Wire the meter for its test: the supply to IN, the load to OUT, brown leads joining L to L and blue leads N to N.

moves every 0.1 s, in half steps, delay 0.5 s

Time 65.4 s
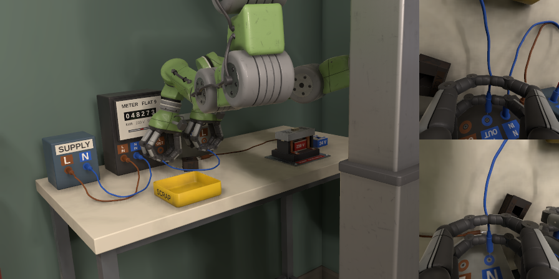C513 R491580557485599491418483445000t518494630i518504630m482510629r482489629e564528519 L459580536472595486422469445000t518505629i518496629m482489629r482510629e506524474

hold
hold
L500498500
R501500502 L498498501
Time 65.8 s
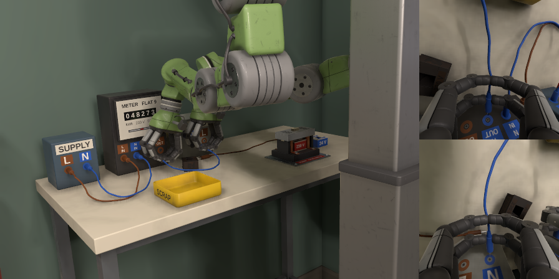C513 R491580558485599491418483445000t518494630i518504630m482510629r482489629e564528520 L460580537472595486422469445000t518505629i518496629m482489629r482510629e506524474

R499500506 L496498505
R496500508 L495498506
R496498508 L496498508
R496498508 L496498508
R496498508 L496498508
R495498506 L495496506
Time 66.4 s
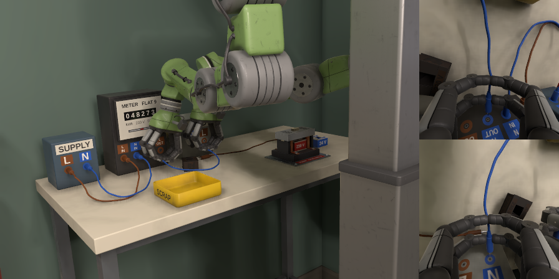C513 R491580558485599491418483445000t518494630i518504630m482510629r482489629e564528520 L460580537472595486422469445000t518505629i518496629m482489629r482510629e506524474

R495496506 L496496505
R496496508 L495496506
R494496509 L494496509
R494496512 L493494510
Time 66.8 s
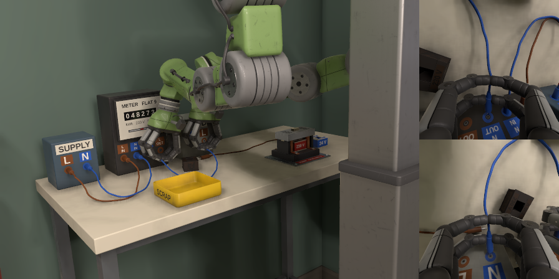C513 R490580560485599491418483445000t518494630i518504630m482510629r482489629e562527521 L458580539472595486422469445000t518505629i518496629m482489629r482510629e504523476

R493496513 L491496512m500530476
R493496513 L491496512
R491494514 L491494514
R491494517 L489494516
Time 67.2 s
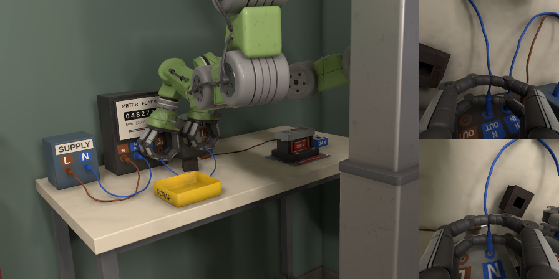C513 R489580561485599491418483446000t518494630i518504630m482510629r482489629e561526523 L457580540472595486422469445000t518505629i518496629m482489629r482510629e504522478

R489494518 L488494517
L489496516
L491494512
hold
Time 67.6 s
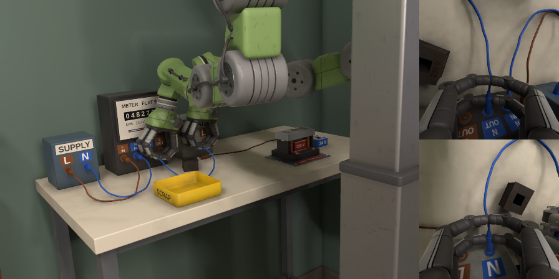C513 R488580562485598491418483446000t518494630i518504630m482510629r482489629e559525524 L457580541473595486422469445000t518505629i518496629m482489629r482510629e503522480

Ri500469471m500470475r500531475
hold
hold
R498498507 L495496506
